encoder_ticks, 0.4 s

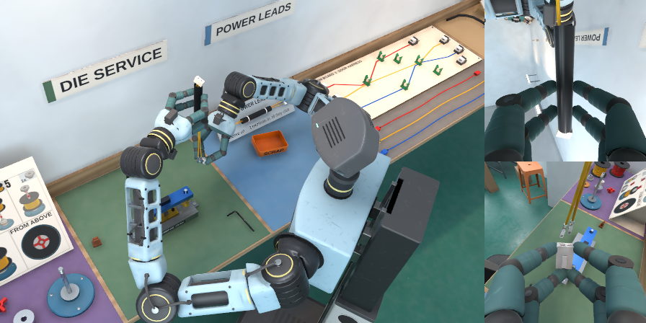R joints 62 47 -46 119 102 -72 58, 422 -31 249, 5 75 -66, 99 5 14, 16, tips 19 -16 130, 19 16 131, -19 7 130, -19 -4 130. L joints 66 34 -28 106 121 -58 -116, 431 5 485, -1 -100 0, 100 -1 0, 16, tips 19 16 131, 19 -17 131, -19 -17 131, -19 16 131. Torso joints 645. Base. Camera 15 743 1284, 23 -60 -76, -89 -45 9
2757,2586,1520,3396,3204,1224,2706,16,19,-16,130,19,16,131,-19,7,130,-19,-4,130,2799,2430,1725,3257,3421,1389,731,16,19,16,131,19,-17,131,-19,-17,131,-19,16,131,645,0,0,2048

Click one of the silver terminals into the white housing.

2800,2567,1500,3393,3182,1180,2743,1,19,-6,127,19,2,125,-19,-7,123,-19,9,123,2799,2430,1725,3257,3422,1389,731,2,19,13,130,19,-11,129,-19,-11,129,-19,10,128,645,0,0,2048
